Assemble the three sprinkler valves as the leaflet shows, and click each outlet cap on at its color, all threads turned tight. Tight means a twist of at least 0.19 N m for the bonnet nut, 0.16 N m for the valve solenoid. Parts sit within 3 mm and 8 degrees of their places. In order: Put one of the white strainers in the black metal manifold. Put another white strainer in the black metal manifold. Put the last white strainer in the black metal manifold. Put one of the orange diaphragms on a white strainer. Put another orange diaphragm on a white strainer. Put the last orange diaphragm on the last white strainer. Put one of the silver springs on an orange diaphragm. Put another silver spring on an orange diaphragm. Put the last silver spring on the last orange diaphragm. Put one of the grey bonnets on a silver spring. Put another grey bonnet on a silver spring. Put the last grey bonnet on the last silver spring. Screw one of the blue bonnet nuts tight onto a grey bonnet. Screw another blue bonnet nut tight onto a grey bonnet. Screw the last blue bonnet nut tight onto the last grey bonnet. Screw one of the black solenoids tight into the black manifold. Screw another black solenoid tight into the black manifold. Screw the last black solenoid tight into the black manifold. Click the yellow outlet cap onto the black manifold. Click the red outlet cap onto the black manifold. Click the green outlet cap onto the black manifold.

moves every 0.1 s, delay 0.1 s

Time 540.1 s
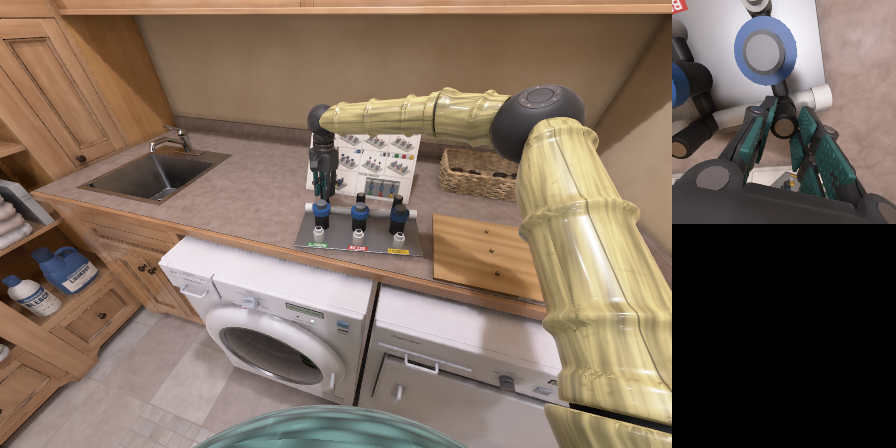C540 R491613429500600500420500561027e578532348

R500500499500517500500
R500501499500530500500e496493498
R500501499500543500500
R500501499499550499500e492487496
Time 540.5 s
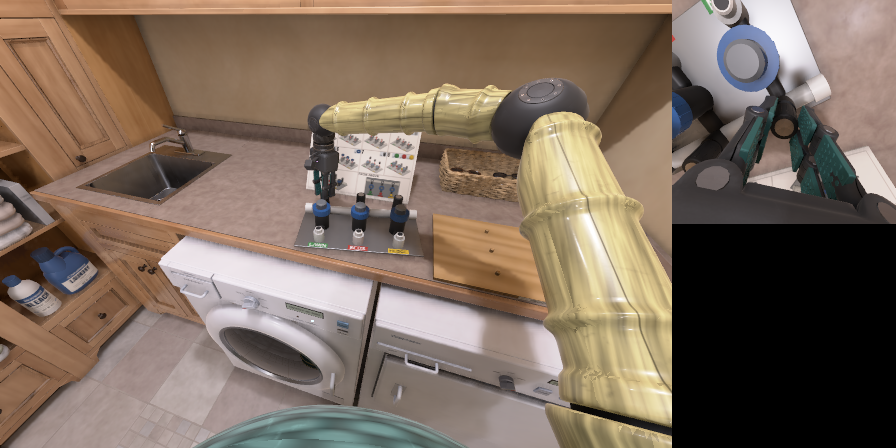C540 R491613429500600500445500583027e577530348

R500501499499551499500
R500501500499551499500e489487496
R500501500499552499500
R500501500499552499500e487486495
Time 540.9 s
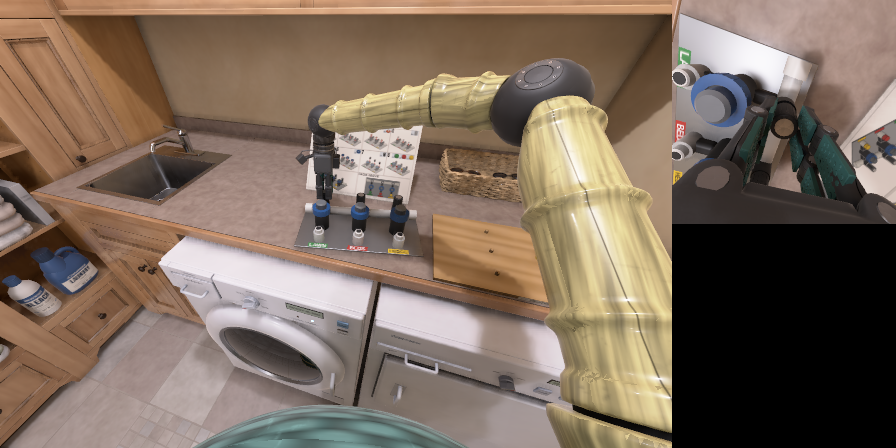C540 R491613429499600501518500598027e573524346

R499501500499551499500
R499501500499551500500
R500501500499551500500e485486494
R500501500499551499500
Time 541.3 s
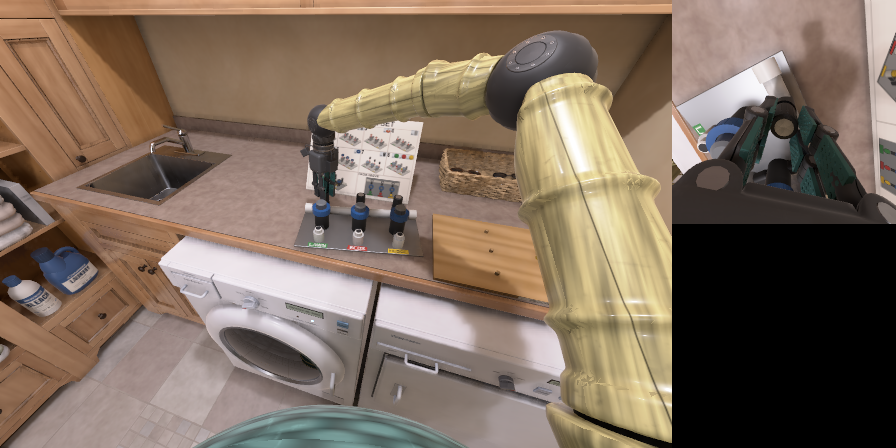C540 R491613428500600501582500558027e567517343

R500501500499551500500e483487494
R500501500499552500500
R500501500499552500500e480486493
R500501500500551499500
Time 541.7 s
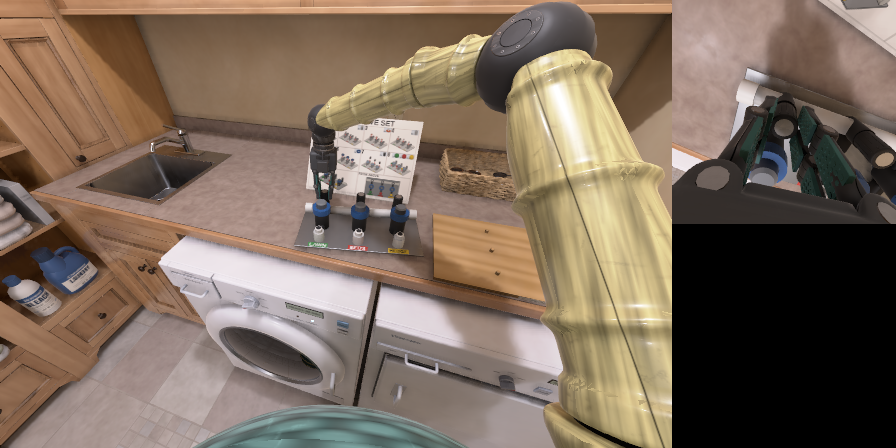C540 R491613428499600500599501484027e560510340

R501501500500551499500e479487492
R501501500499551499500
R501501500499551499500
R500502500499551499500e472490491
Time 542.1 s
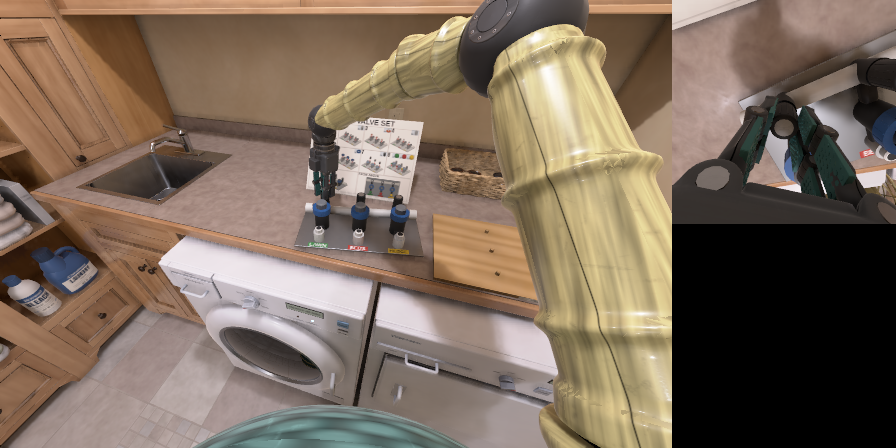C540 R491613428499600500552501415027e548503336

R501502500499552498500
R501502500499552498500e471493491
R500502500499551498500
R500502500499551499500
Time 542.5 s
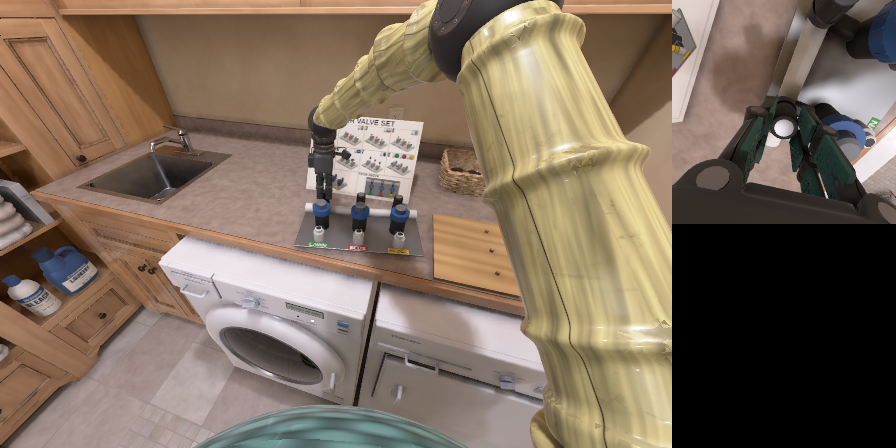C540 R491613429499600501487501401027e540500333

R500502500499551499500e470497492
R500502499498543499500
R500502499499532499500
R500502499499519499500
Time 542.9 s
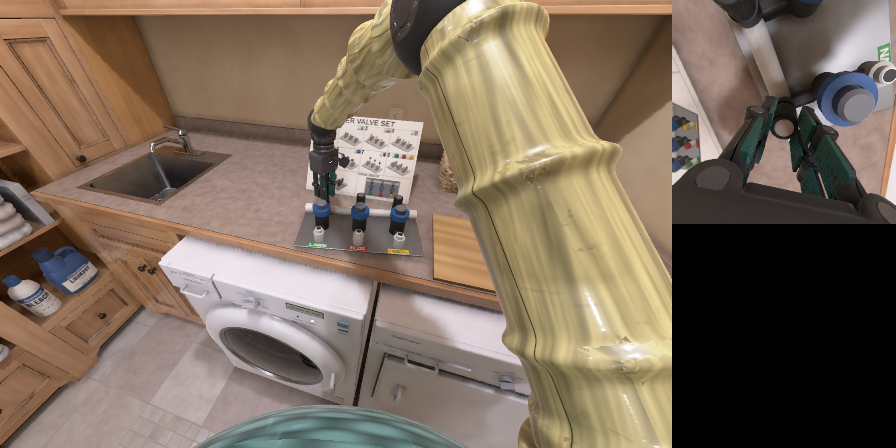C540 R491613428500600501424500435027e526498328

R500502499499508500500
hold
hold
R500502499499499500510
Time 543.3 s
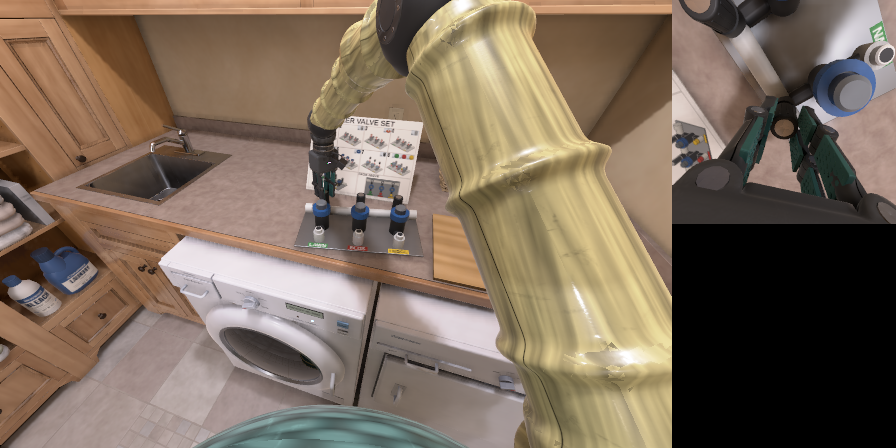C540 R491613429500600501419500441027e524498328

R500502499499499500509
hold
hold
R499499500500497500500
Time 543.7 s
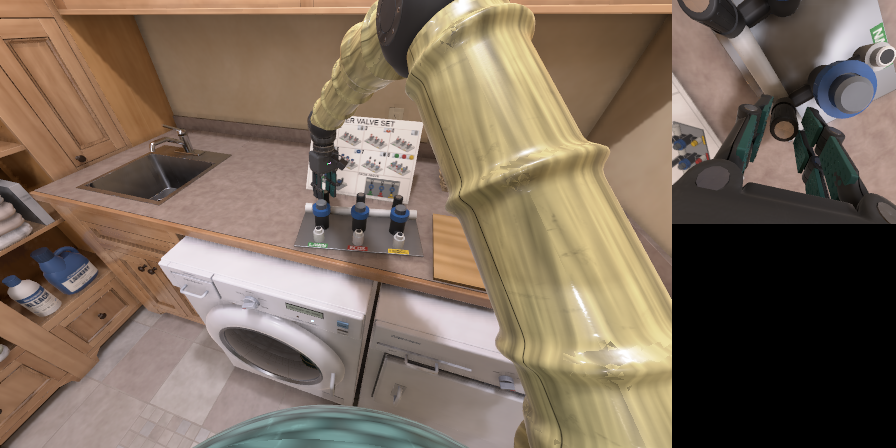C540 R491613428500600500419500441037e524499328

R500499500500487500500
R500500500500475500500
R500500500500461500500e524503508
R500499500501450500500
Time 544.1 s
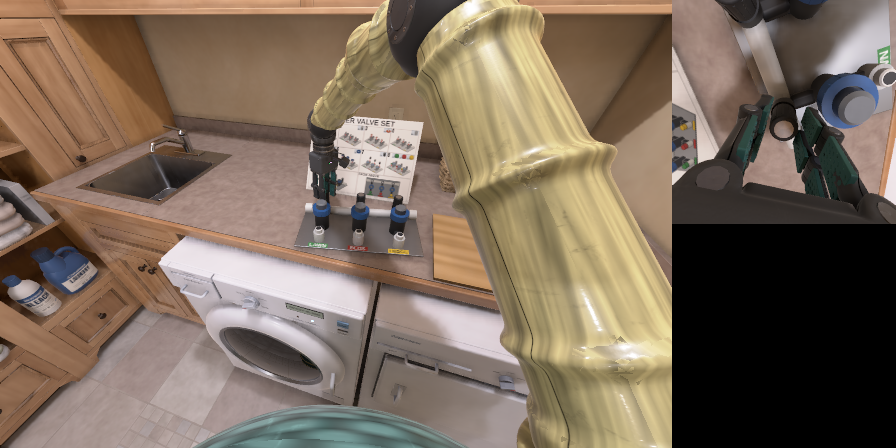C540 R491613428500600500438500422036e527499329

R501499500501445501500
R500500499500445501500e532508511
R499500500500445500500
R500500501500445500500e529511511
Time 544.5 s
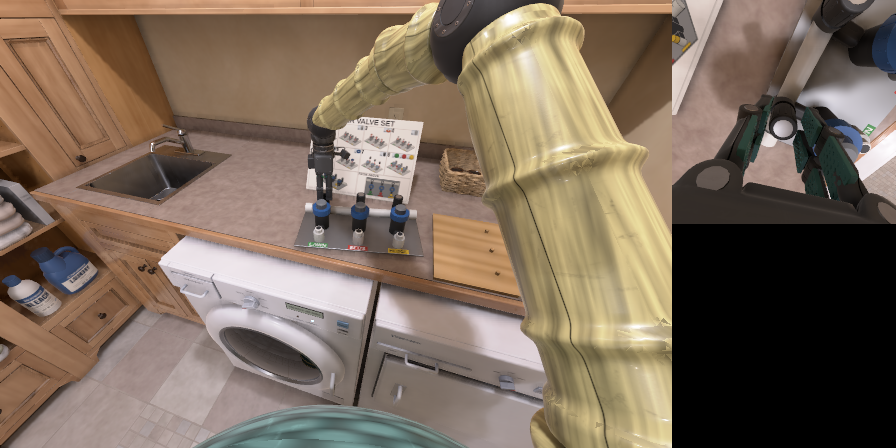C540 R491613428500600500525500403036e543502334

R500500500500445500500
R500499500500446501500e528513511
R500500499500446501500
R500500500500445500500e525516509
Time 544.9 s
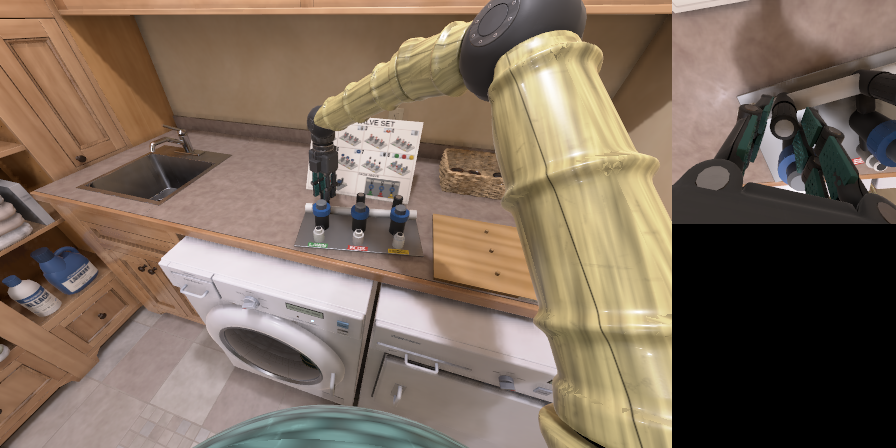C540 R491613429500600500583500444036e552506338

R499500499500445500500
R499500500500445501500
R500500500500445501500e521517508
R501500500500445500500
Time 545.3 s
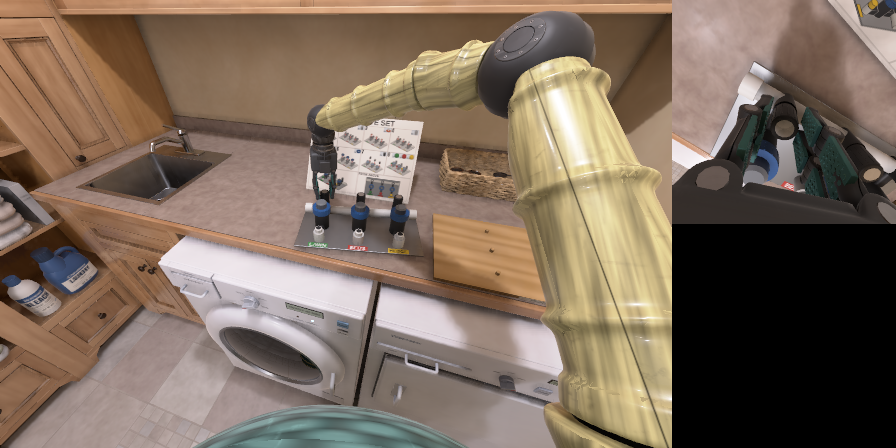C540 R491613428500600500597500523036e562512341

R500500500501445500500e518517508
R499500500501445501500
R500500500500445501500
R500500499500446500500e513518506
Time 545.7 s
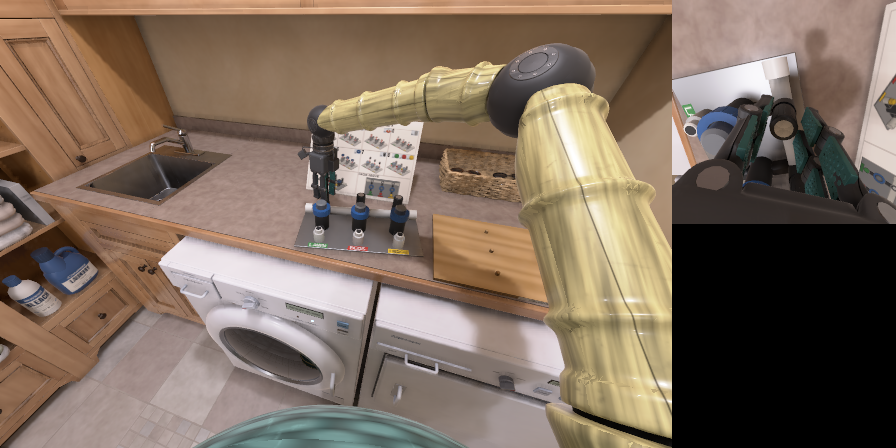C540 R491613428500600500549500587036e570520345

R499500500500445500500
R499500500500445500500
R500500500500447501500e511515505
R500500499501449501500
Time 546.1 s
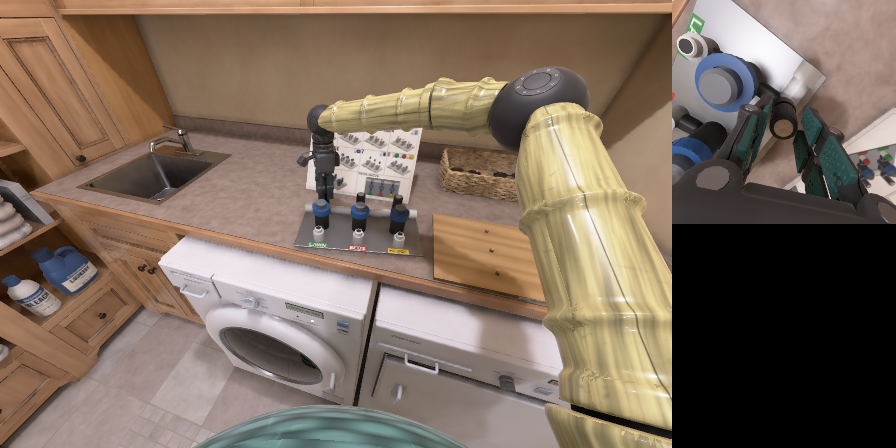C540 R491613428500600500460500592036e576529348

R500500500501459500500e508513503
R500500500500471500500
R499500500500485500500
hold
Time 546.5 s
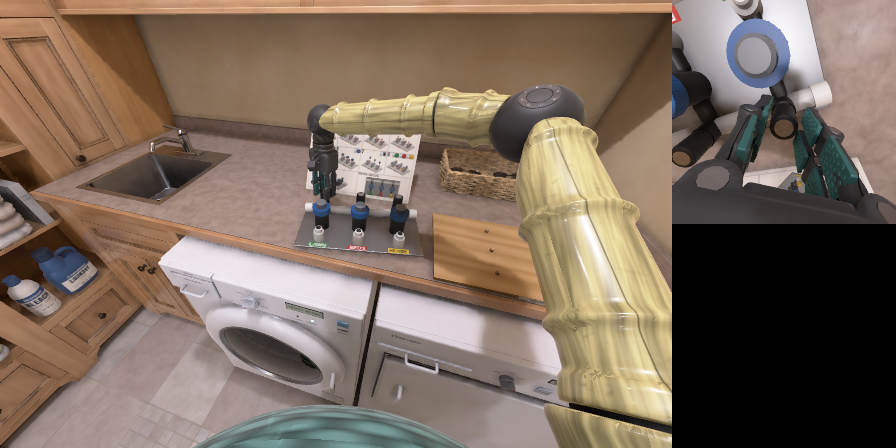C540 R491613428500600500424500565036e578532348

R500500499
R500500499500500500464
hold
hold
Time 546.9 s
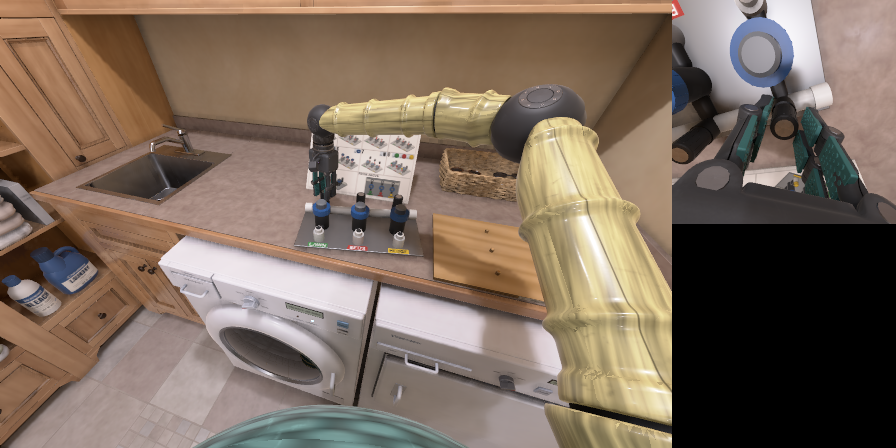C540 R491613428500600500423500564027e578532348

hold
R500500500500502500500
R500500500500512500500
R500500500500524500500
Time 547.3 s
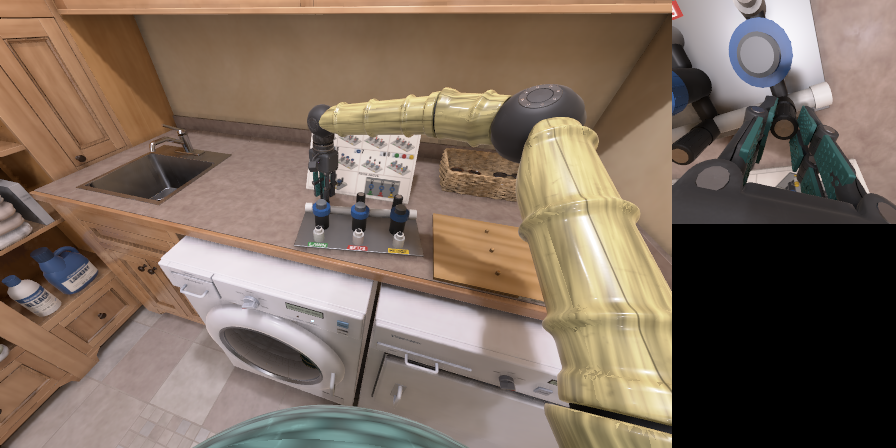C540 R491613428500600500425500567027e578532348

R500500500499537500500e495491498
R500500500499547500500
R500500500499552499500e491487496
R499500500499554499500
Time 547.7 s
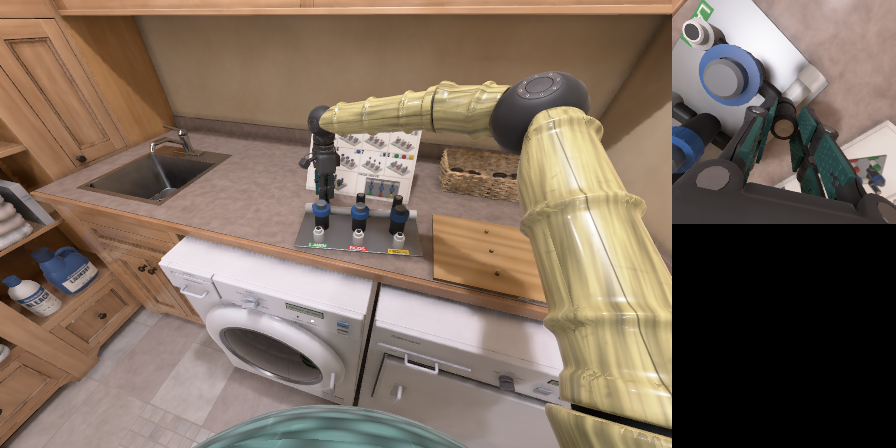C540 R491613428499600500476500597027e575528347

R499500500499555499500e487485495
R499500500499555499500
R500500500499555500500e486485495
R499500500499555500500
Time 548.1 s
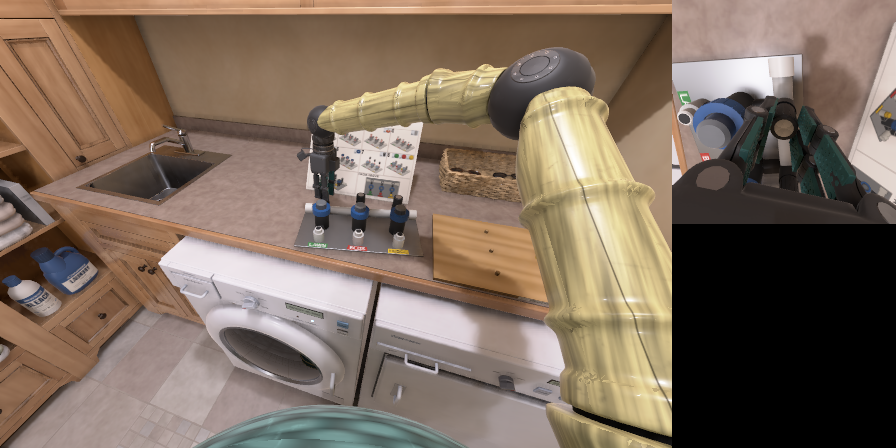C540 R491613428500600501555500584027e570521345

R500500500499556500500e483485494
R499500500499555500500
R499500500499555500500e481485493
R499500500499555500500
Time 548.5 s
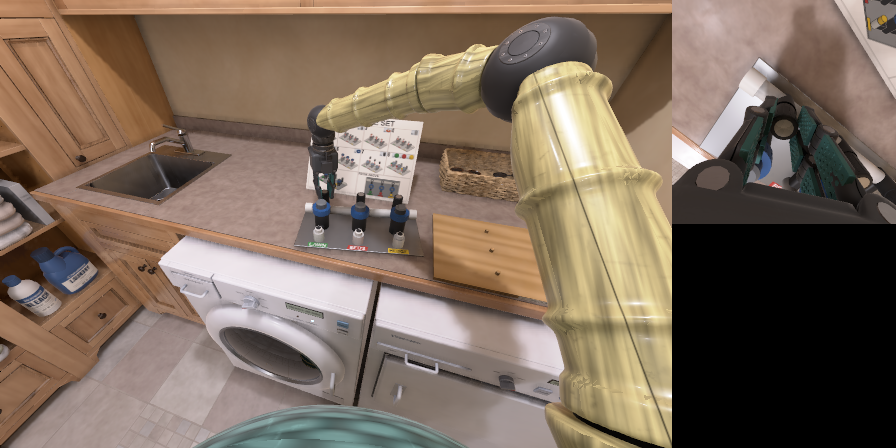C540 R491613428500600501599500516027e563514342

R499500500499555500500e479486493
R499500500499555500500
R499501500499555500500e476487492
R499501500499555499500
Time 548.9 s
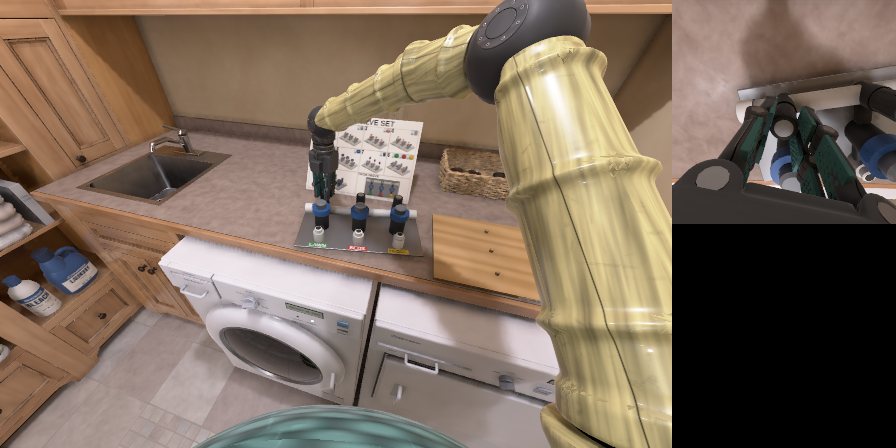C540 R491613428499600500579501438027e554507338

R499501500499555499500e473489491
R499501500499555499500
R499501500499555499500
R499501500499555499500e470494490
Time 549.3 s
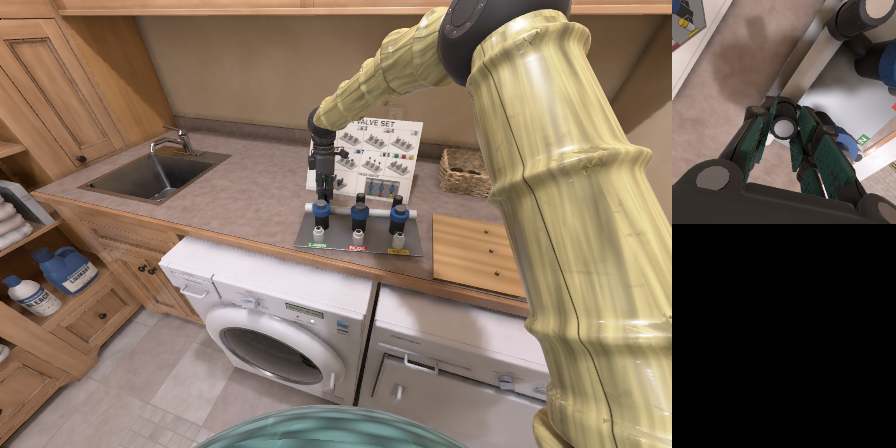C540 R491613429499600501507501400027e543502334

R499501500498555499500
R499501500498553499500
R499501500499543499500e475498493
R499501500499531500500
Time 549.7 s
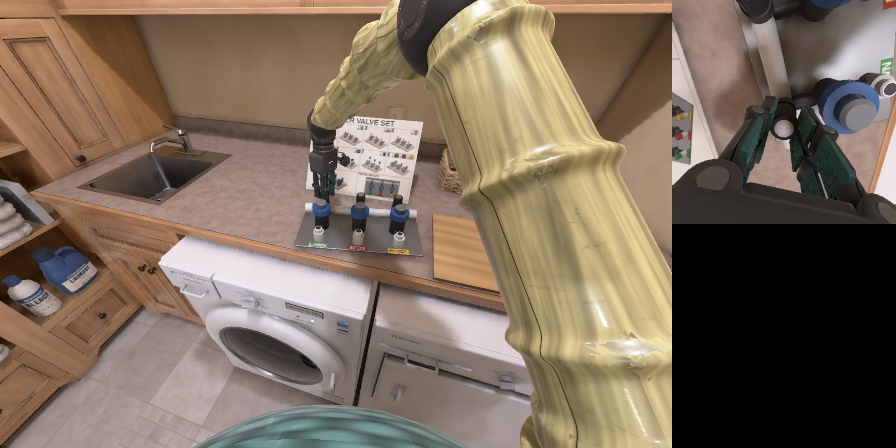C540 R491613429500600500429500429027e528499329

R499501500499517500500
hold
hold
R499501500500499500510
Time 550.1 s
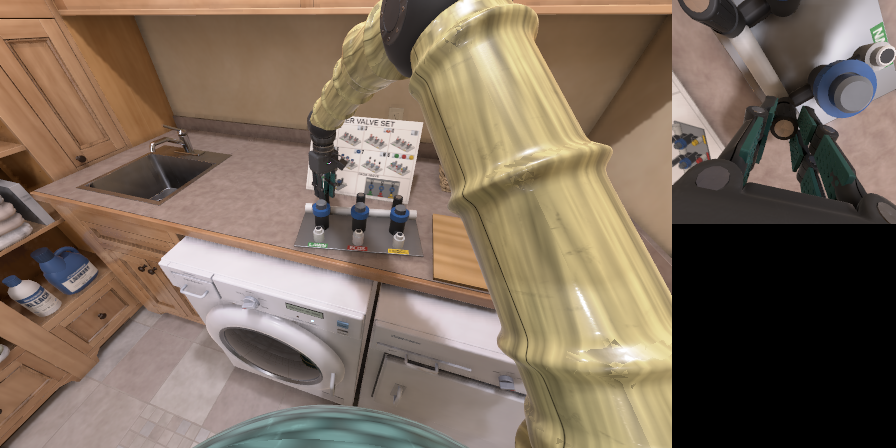C540 R491613429500600500419500441027e525499328

R499501500500499500509
hold
hold
R501499499500499500500
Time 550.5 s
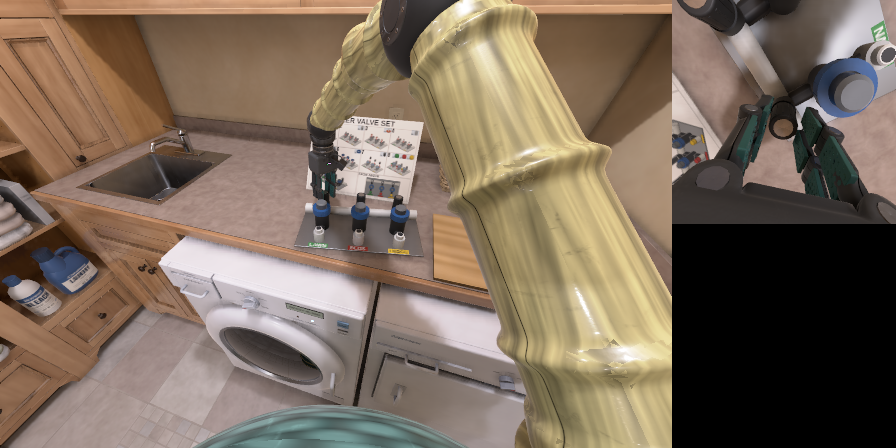C540 R491614428500600500419500441036e525499328

R501499499500490500500
R501500500500478500500
R501500500500464500500
R500500500500452500500e529505510
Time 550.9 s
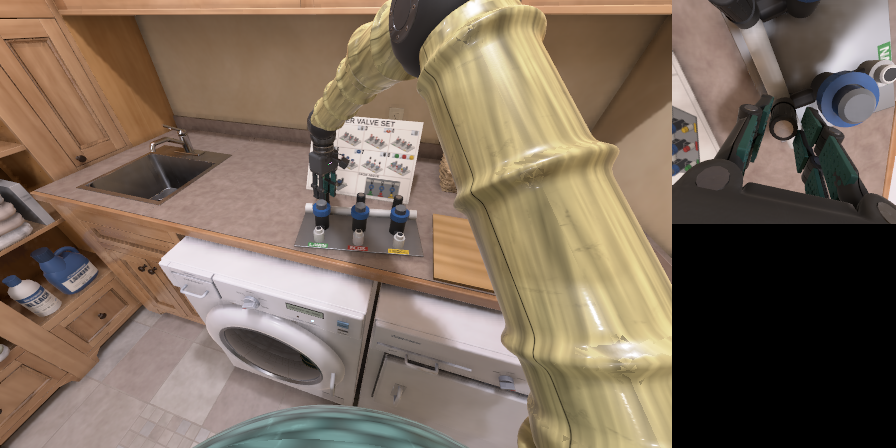C540 R491614428500600500435500424036e528499329

R500499500500447500500
R500500500500446501500
R499499500500445501500e530509511
R499500499500446500500
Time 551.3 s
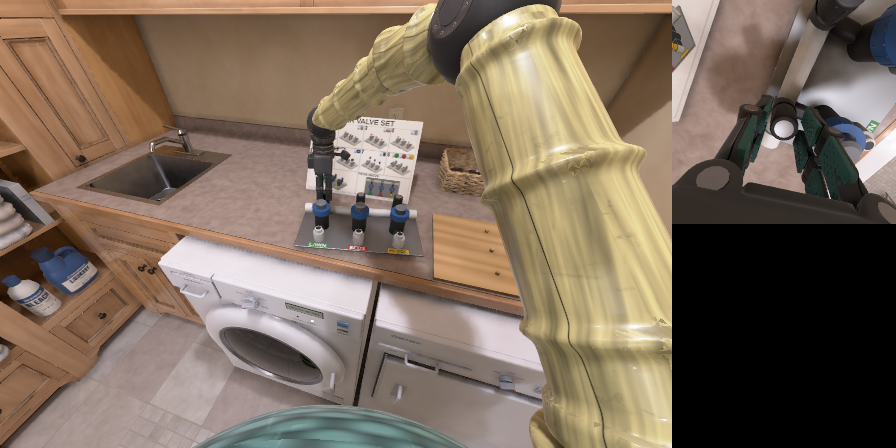C540 R491613428500600500509500400036e540501333

R500500500500446500500e528512511
R500500500500446501500
R500500500500446501500
R500500500500446501500e524515509
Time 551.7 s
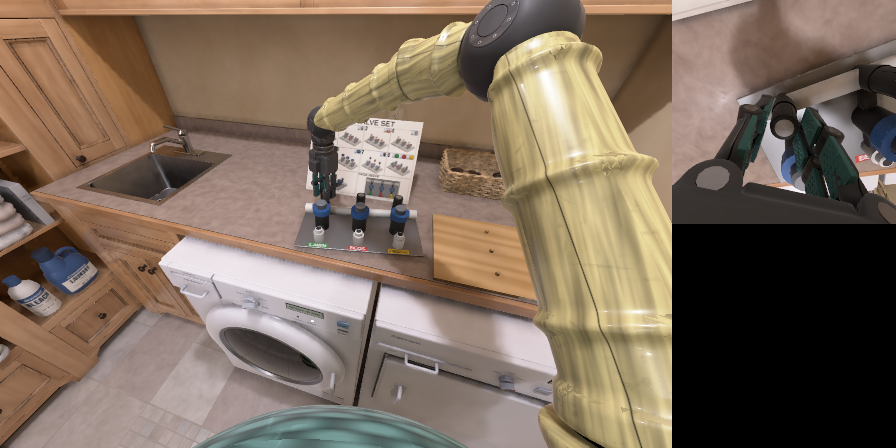C540 R491614428500600500579500438036e552506338

R499500500500446500500
R500500500501446500500e522517509
R500500500500446501500
R500500500500447501500
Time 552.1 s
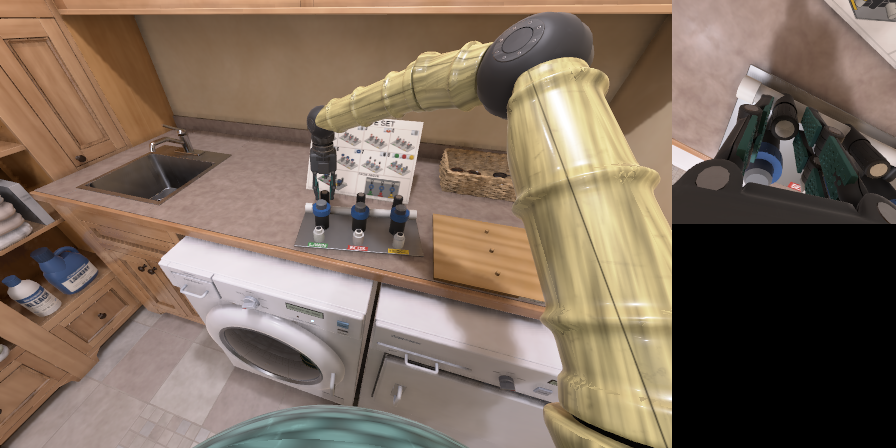C540 R491614428500600500597500525036e564515342

R500500500500457500500e514514506
R500500499500470500500
R500499500500484500500
hold
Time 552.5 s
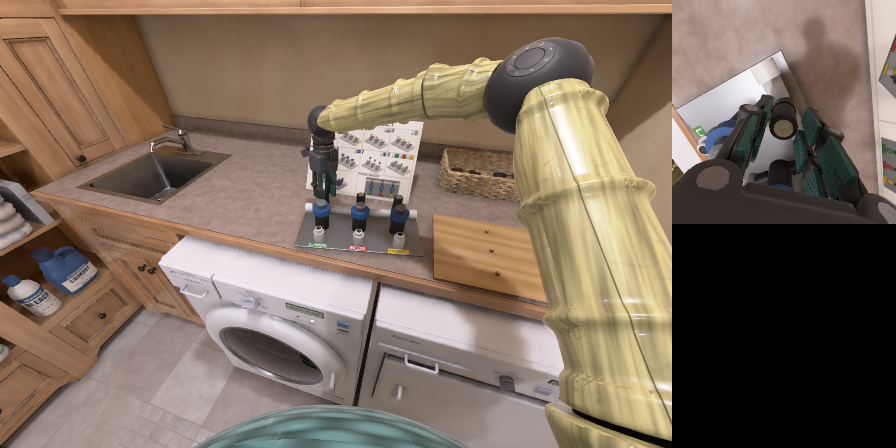C540 R491613428500600500575500566036e568519344

R499500499500499500500
R499500499500500500464
hold
R500500500
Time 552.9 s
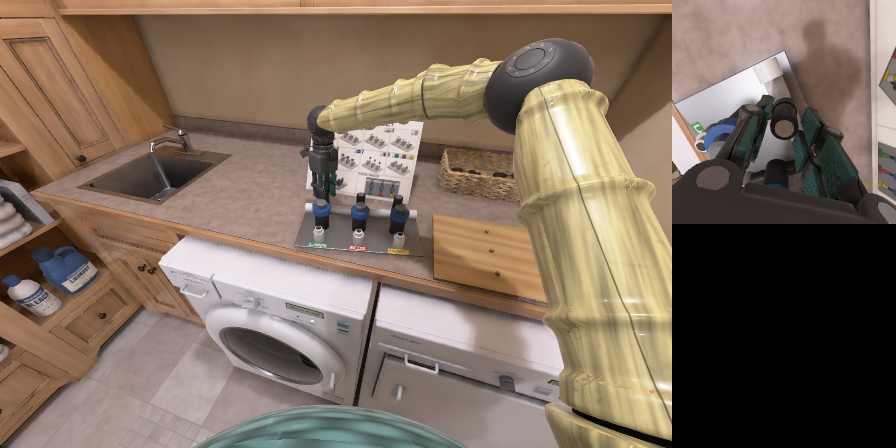C540 R491613428500600500574500568027e568519344

hold
R500500500500501500500
R500500500500510500500
R500500500500522500500
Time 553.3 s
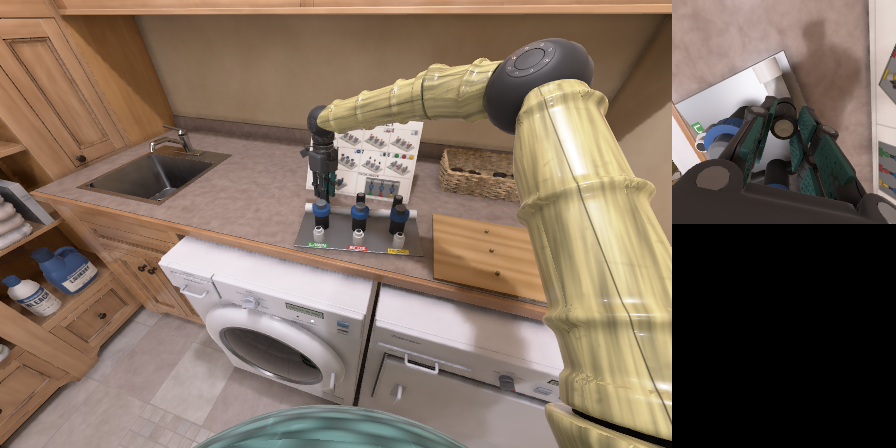C540 R491613428500600500578500563027e567518344

R499501500500537500500e490490495
R499501500500548500500
R499501500500553500500e483485493
R499501499500554499500
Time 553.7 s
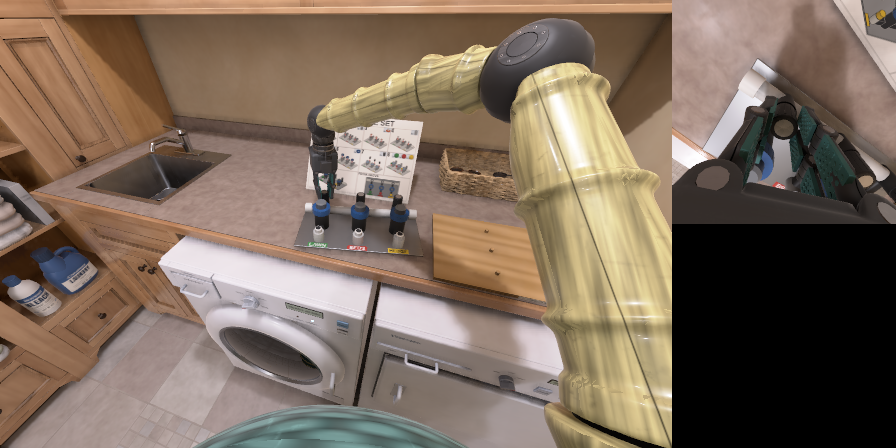C540 R491613429500600500599500513027e563514342

R499501500499554499500e479485492
R499501500499554499500
R499501500499554499500
R499501499499555499500e474488491
